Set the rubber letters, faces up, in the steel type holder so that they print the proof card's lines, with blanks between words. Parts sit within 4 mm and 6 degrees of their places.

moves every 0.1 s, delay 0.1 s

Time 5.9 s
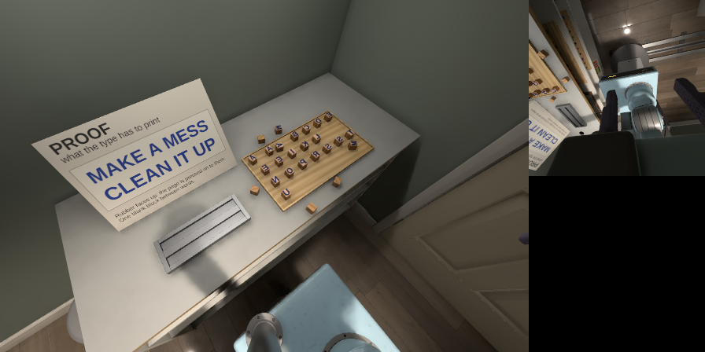C559 R604585270501600501558500419072e551517211 E554559

hold
B500500503
B500500509
B500500518
B500501528
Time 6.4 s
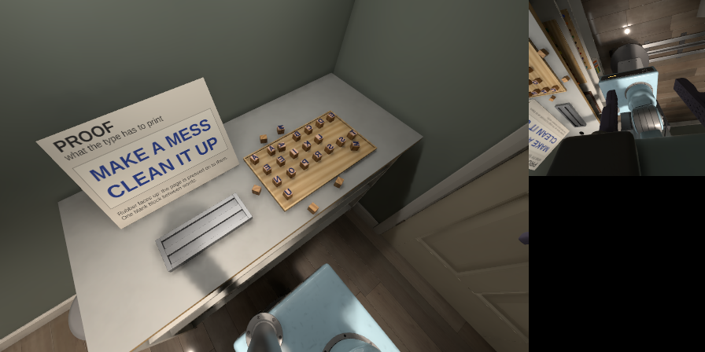C559 R604585270501600501558500419072e551517211 E554559

B500501537
B500501546
B500501552
B500501560
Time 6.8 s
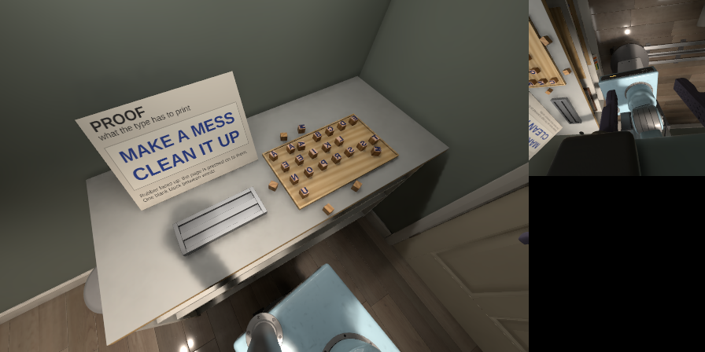C559 R604585270501600501558500419072e551517211 E554559

B500501566
B501501570
B501502574
B500502579
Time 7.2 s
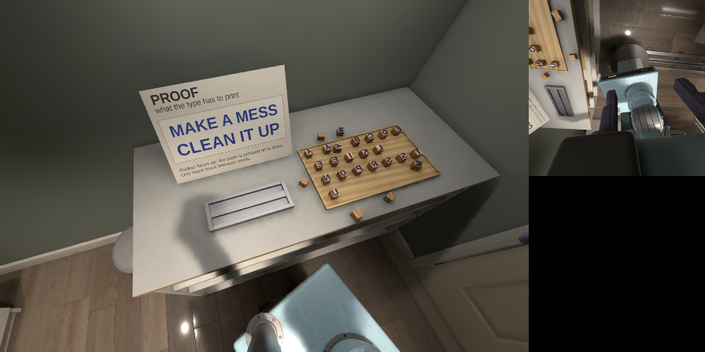C559 R604585270500600500558500419072e550517211 E554559

B500501579
B500500580
B500500580
B500500579
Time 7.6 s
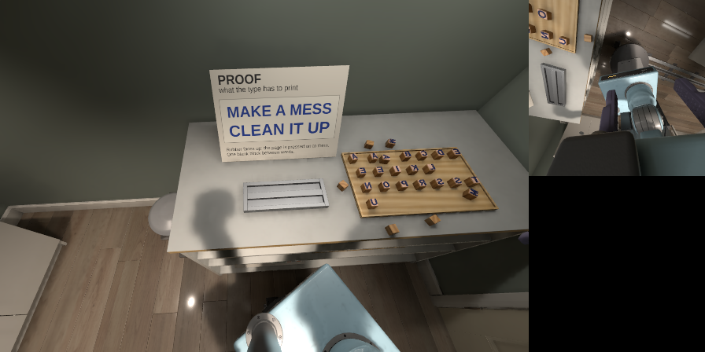C559 R604585270501600500558500419072e551517211 E554559

B500500575
B500500571
B500500566
B500500562
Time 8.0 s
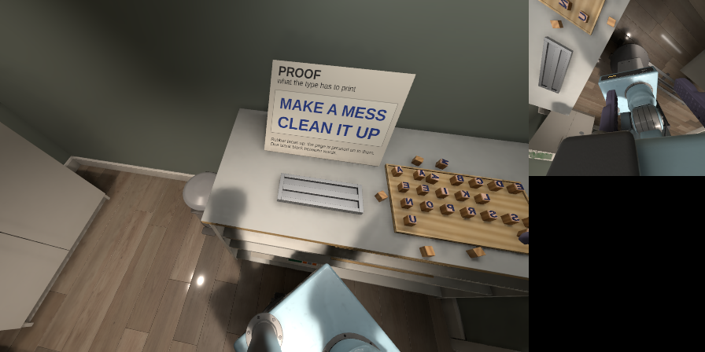C559 R604585270501600500558500419072e551517211 E554559

B500500557
B500500549
B500500540
B500500533
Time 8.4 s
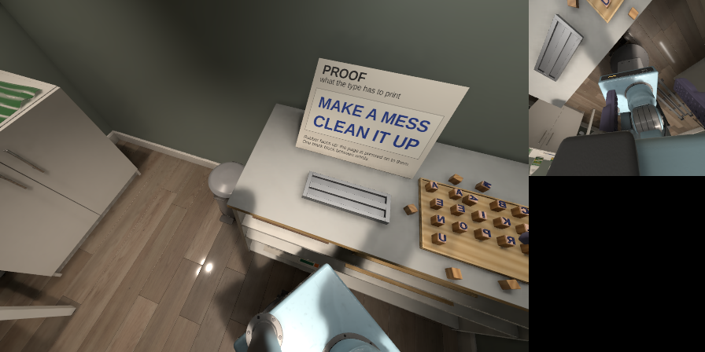C559 R604585270501600501558500419072e551517211 E554559

B500500523
B500500514
hold
hold
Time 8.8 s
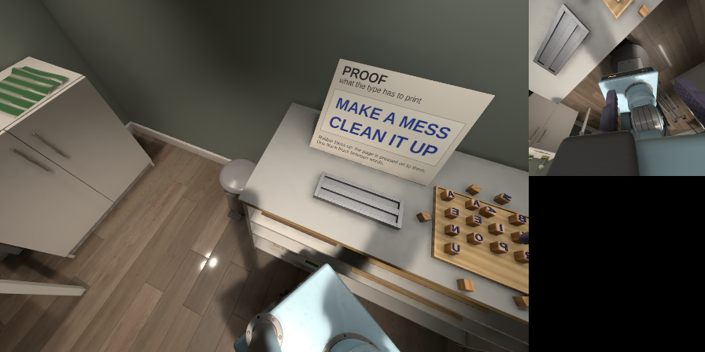C559 R604585270501600501558500419072e551517211 E554559

B500500500
E492499
E471496
E441492
E408487
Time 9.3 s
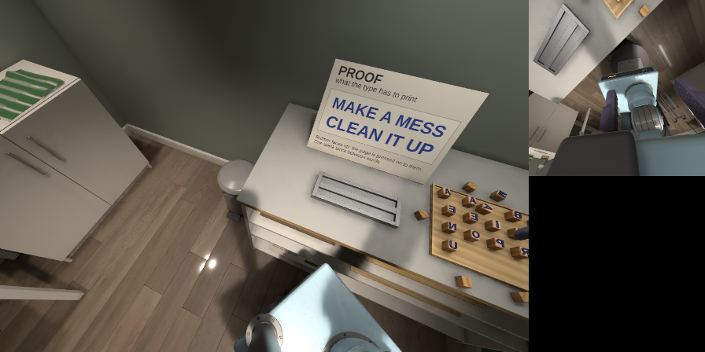C558 R601585277500600501564500423072e552517214 E550558

E381483
E360480
E350479
E352479
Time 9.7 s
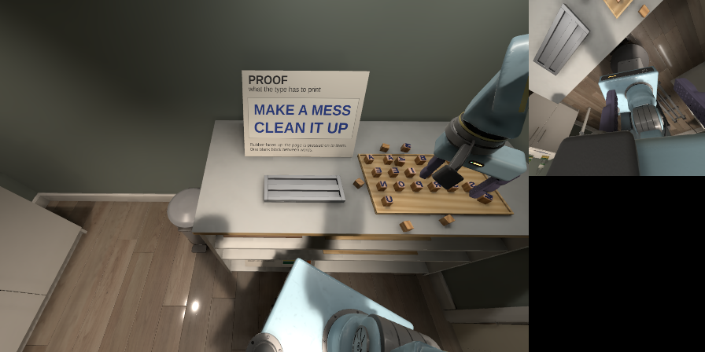C554 R567586319500600501593500464072e555518240 E521554

E366481
E389484
E419489
E453494
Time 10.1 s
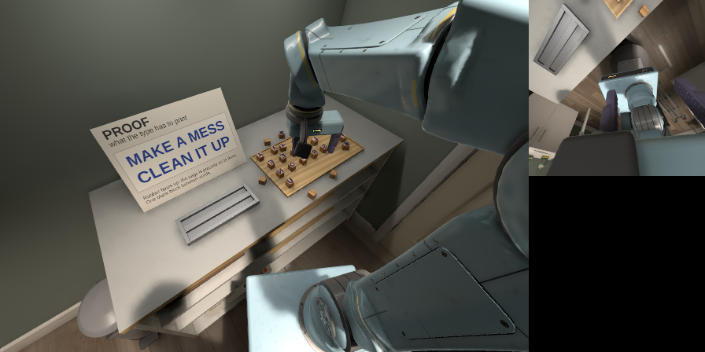C549 R511587339500600501598500521072e543519266 E488550

hold
hold
hold
hold
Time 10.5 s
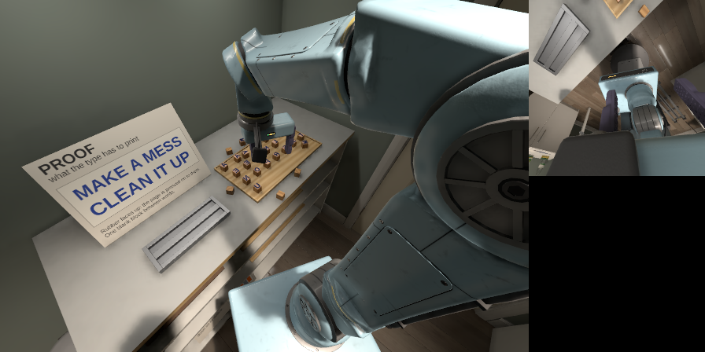C549 R499588339500600501595500531072e539520270 E482549

hold
hold
R501505509499497499462
R502510521497493499500
R504517535495489498500
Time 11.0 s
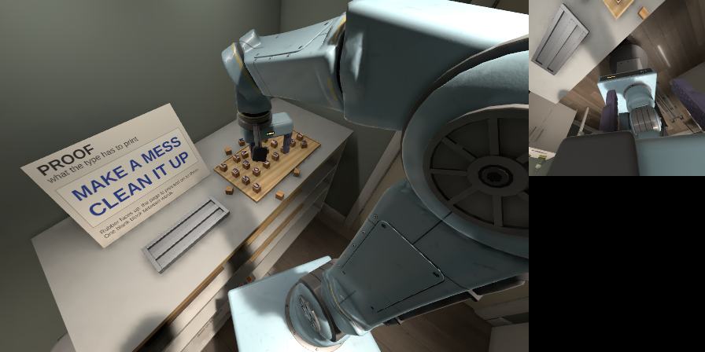C549 R499589342500600499594500535064e538520272 E482549

R506521544494487497500
R508524549493486496500
R510524549493485496500
R511524549494485496500
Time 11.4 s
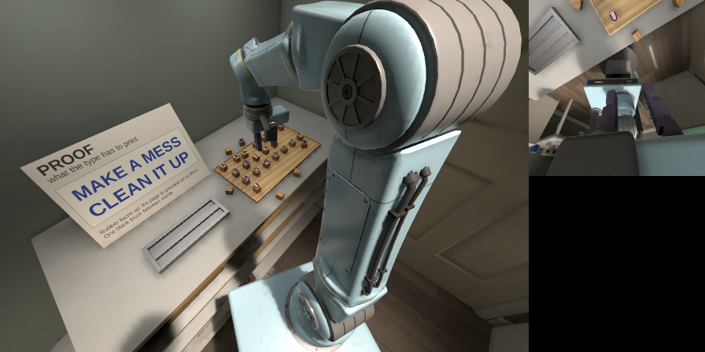C549 R502600364507599489583500556034e527523299 E482549

R511524550495485496500
R511524550495486496500
R512524550495486495500
R513524550496486495500
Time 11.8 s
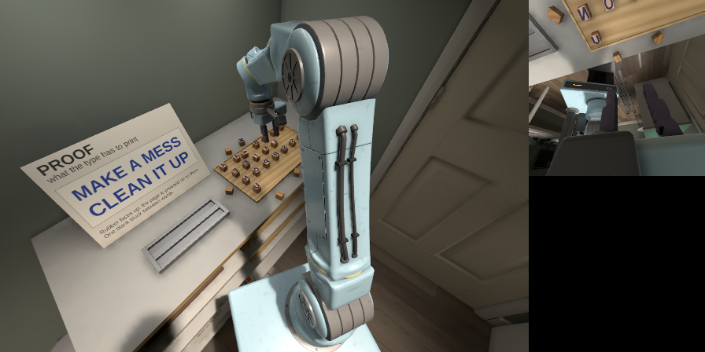C549 R507610386517597483569500573034e521533322 E482549

R512523550496487495500
R512520544497488495500
R510517537497489496500
R507512527499493497500
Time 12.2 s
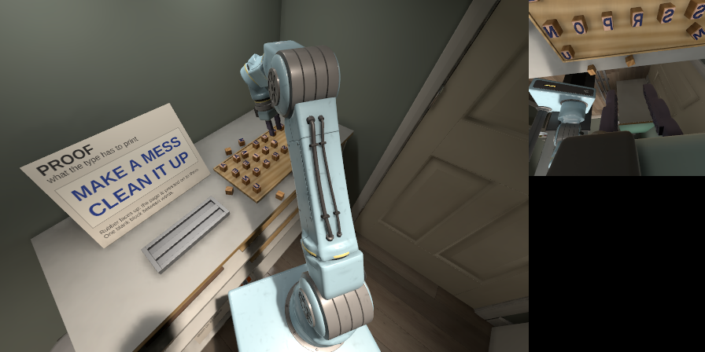C549 R512618403527595482556500583034e519543337 E482549

R504508517500497498500
R501502507
R501500502
hold
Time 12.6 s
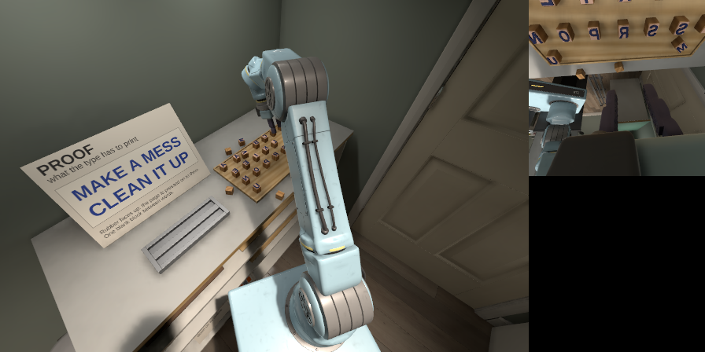C549 R513621410529594482552500585034e518549344 E482549

hold
hold
R507507505502507503500
R516515511504516506500
R528524521507526508500
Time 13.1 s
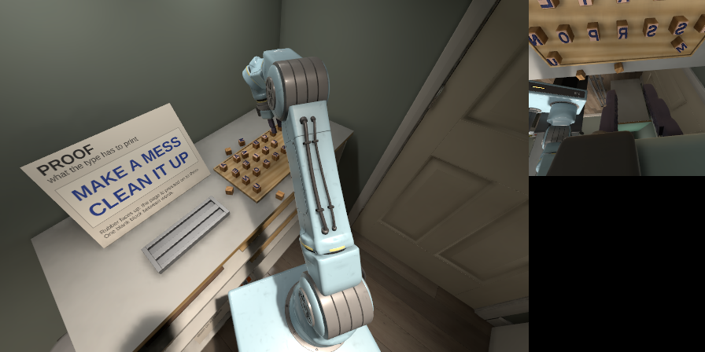C549 R515623411525595482558500581034e521550346 E482549

R535531529510532509500
R540534535511533508500
R542535537511532507500
R536530533511527505500
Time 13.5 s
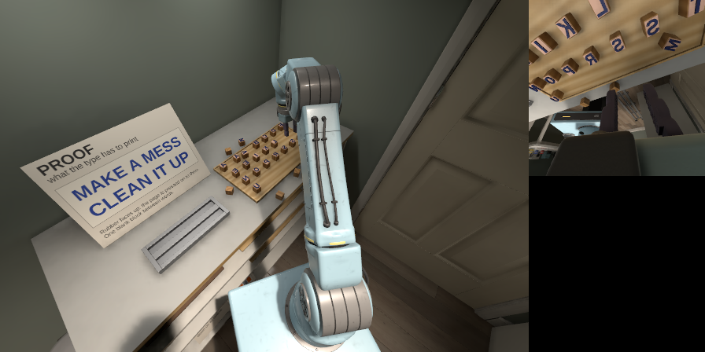C549 R531636424506599489588500547034e531559355 E482549

R532525528510524503500
R522517520507515502500
R515511512503507501500
R507505506
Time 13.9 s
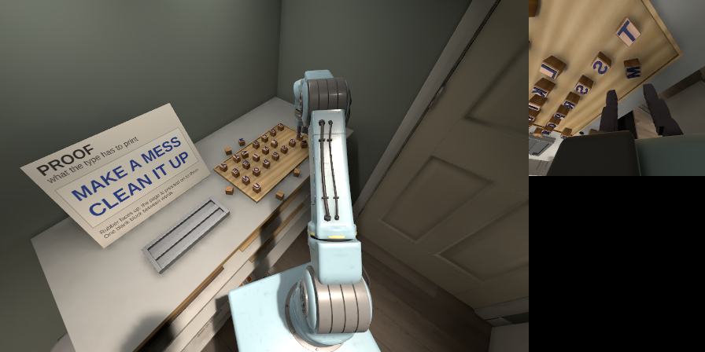C549 R543646435500600499598500519034e537566360 E482549

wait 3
R500500500
hold
hold
R501511499501498500500
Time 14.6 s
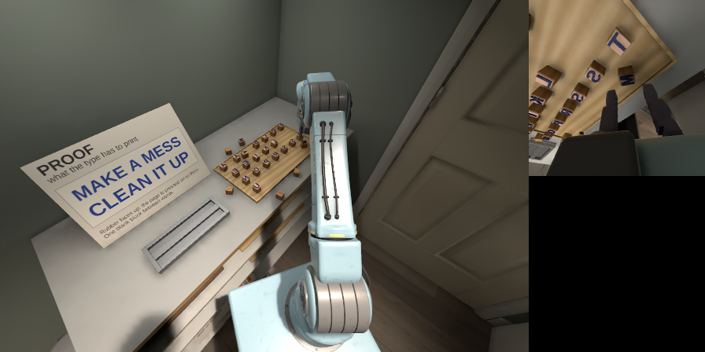C549 R544646436500600500598500518034e538567361 E482549

R501521498
R501523499500499500500
R500518500
R501513500
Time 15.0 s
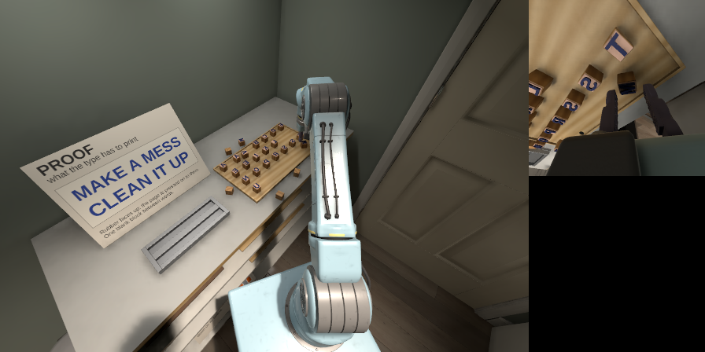C549 R544654436500600500598500520034e538570362 E482549

R502508500
hold
hold
R500500500500499500466
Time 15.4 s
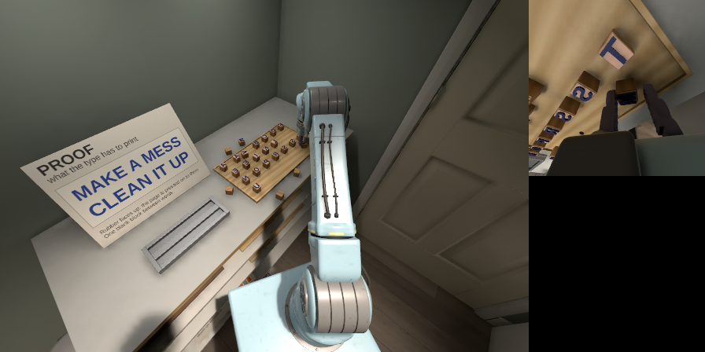C549 R545657436500600500598500520034e539570363 E482549

hold
hold
hold
hold
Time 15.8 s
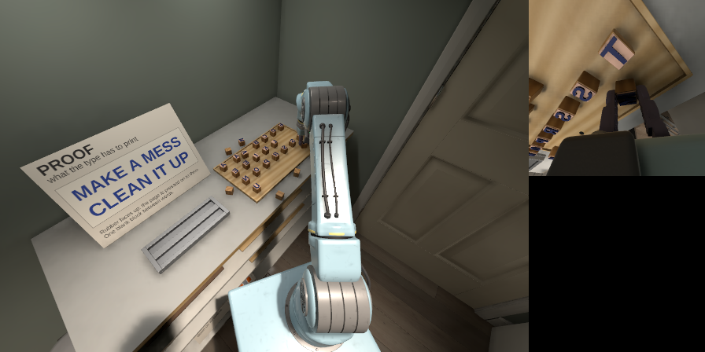C549 R545657436500600500598500521025e539571363 E482549

hold
hold
hold
R500491500
R499483500500501500500
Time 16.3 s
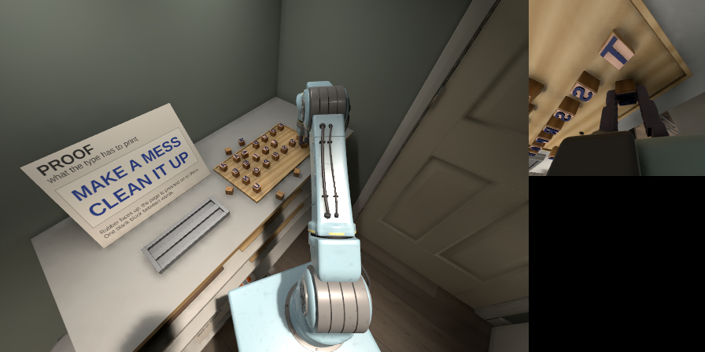C549 R545657435500600500598500521025e539571363 E482549

R497478498
R493479494500502500500
R483482485500505500500
R472487476500508500500
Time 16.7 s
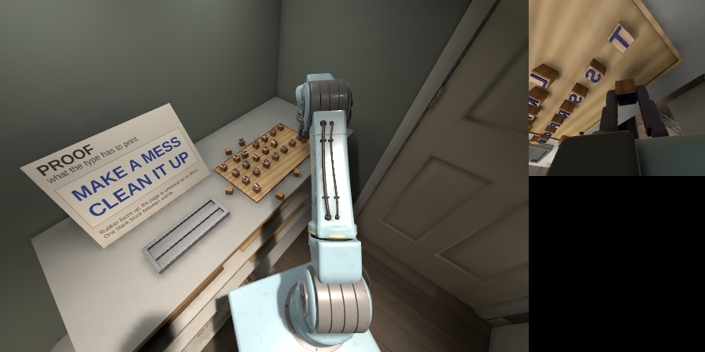C549 R542648434500600501598500518025e537566360 E482549

R461491468499511499500
R455494463499513499500
R453498461500513500500
R453499459500514500500
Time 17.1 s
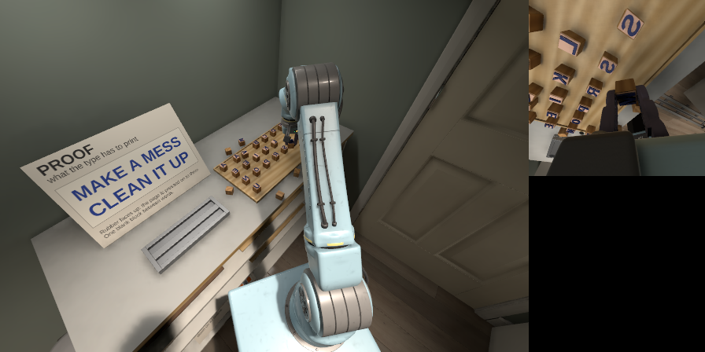C549 R522645417500600501600500498025e524551348 E482549

R451500459500514500500
R451500459500514500500
R452500459499514500500
R453499460499513500500
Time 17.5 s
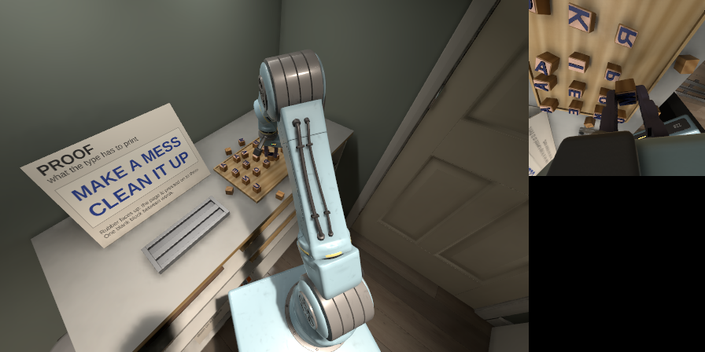C549 R501645399500600500597500476025e511544336 E482549

R452500461500513499500
R452500460500514499500
R452500460500514500500
R452500460500514500500
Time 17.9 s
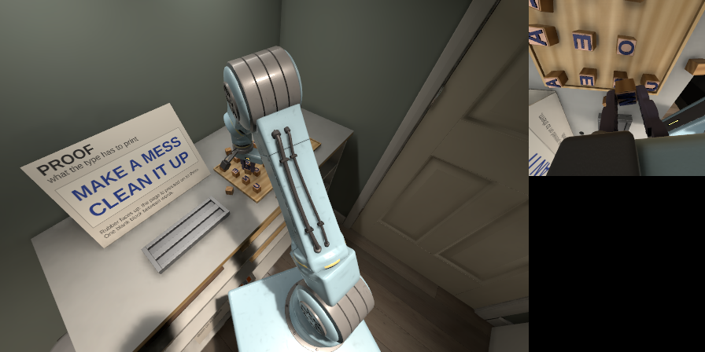C549 R480645381500600500590500457025e500540323 E482549

R452500460500514500500
R454500461500513500500
R458500465500512500500
R466500471500511500500
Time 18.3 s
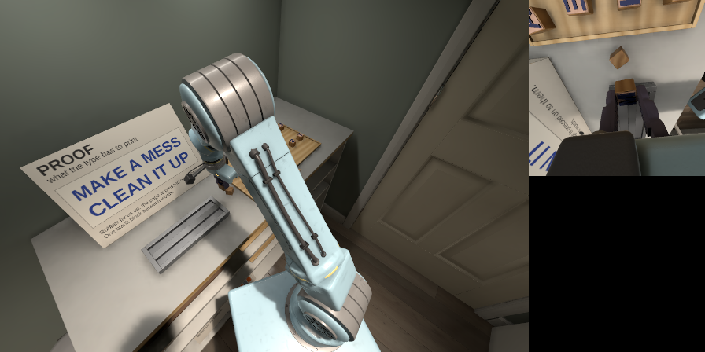C549 R460645364501600501580500440025e489540312 E482549

R476500480500508500500
R485500487
R493500494499501501500
hold
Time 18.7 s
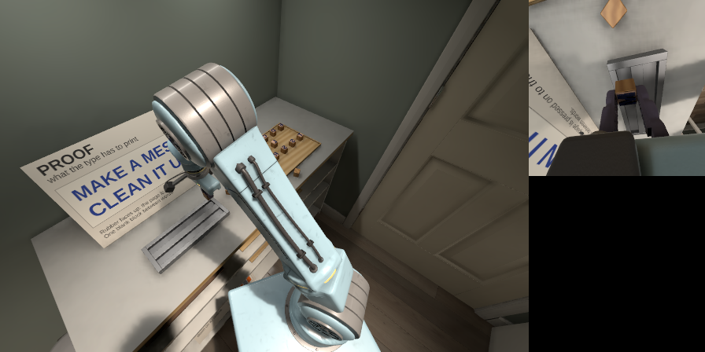C549 R452645358500600500575500434025e486540307 E482549

hold
hold
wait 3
R500503500
R500506499
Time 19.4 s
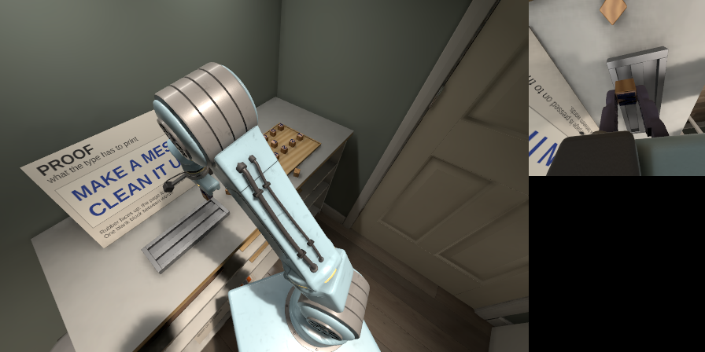C549 R452645358500600500575500434025e486540308 E482549

R499510499
R499511499
R500513500
R501514500
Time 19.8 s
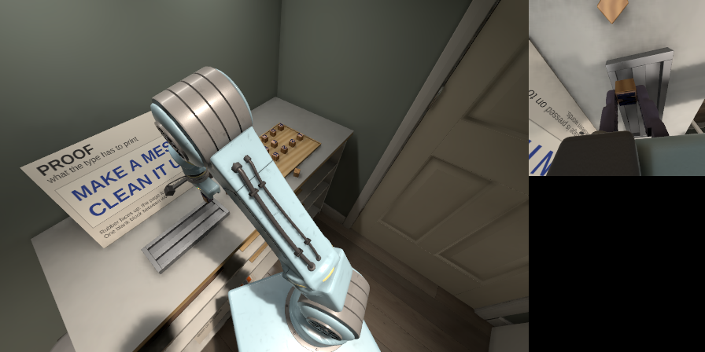C549 R452650357500600500575500434025e484542309 E482549

R501514500
R500514500
R501511501
R502508502
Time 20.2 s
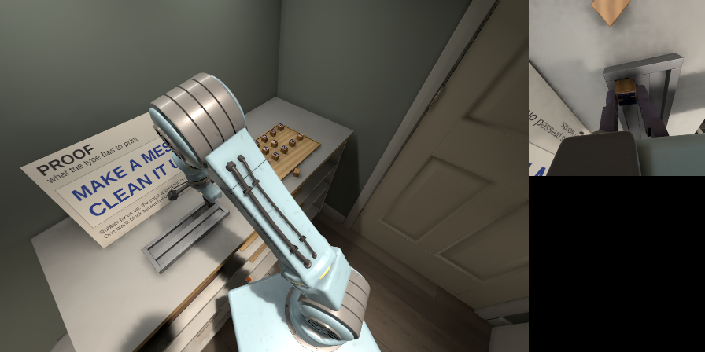C549 R452656357500600500575500434025e481545312 E482549

R502505502
R501504501
hold
R501502501501500499500
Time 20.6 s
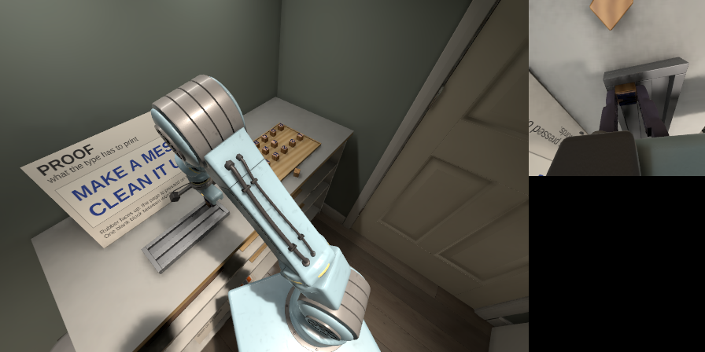C549 R453657358499600500575500434025e481545313 E482549

hold
hold
R501502501500500500510
R501502501500500500509
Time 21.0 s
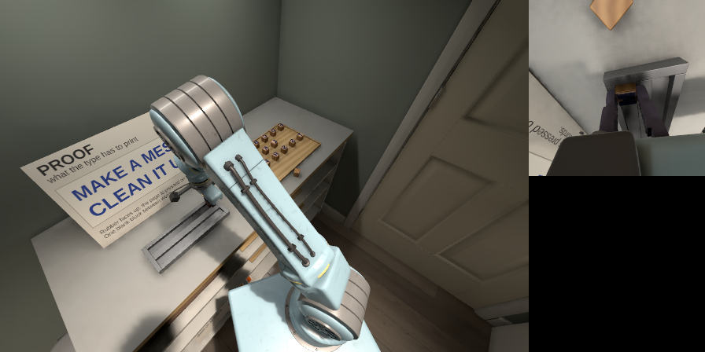C549 R453657358500600500575500434028e481546313 E482549

hold
hold
R500498500
R499495501
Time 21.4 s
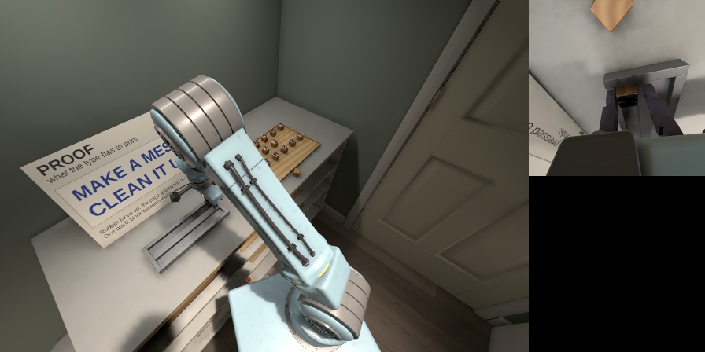C549 R453658358500600500575500434034e481546313 E482549

R499491501
R500486501
R501484502500499500500
R502486505500496500500
